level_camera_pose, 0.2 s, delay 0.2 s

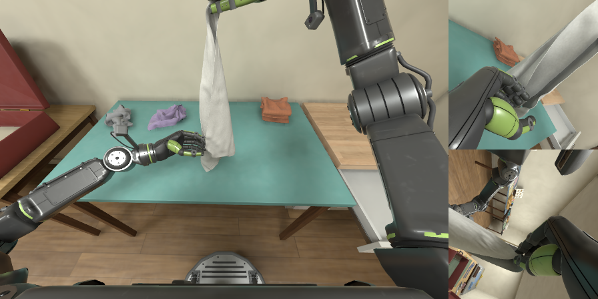R -13 22 362, -93 31 20, -21 -1 -98, 0, tips 17 43 125, 20 53 126, 4 46 125, -12 47 122, -27 49 109. L -68 337 311, 96 14 -22, -23 -1 -97, 26, tips 15 -26 124, 21 -68 125, 4 -67 125, -12 -68 122, -28 -70 109. Base. Head 0 48. Camera 1369, 0 74 67, 100 0 0
R497506340407531520479499402000t500500500i500500500m500500500r500500500l500500500 L483584328596514478477499403026t500500500i500500500m500500500r500500500l500500500 B500500500 E500500

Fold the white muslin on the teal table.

Rt501519492i499487495m500496498l500501500 L483584327598514486486499401027t500501500 E501500
